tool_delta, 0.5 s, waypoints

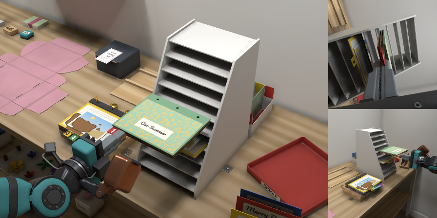R -118 673 746, 59 0 80, 0 -100 0, 1. Base. Camera 884, -1 62 78, 100 2 0

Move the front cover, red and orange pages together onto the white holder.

R501499578500500500499 B500500500
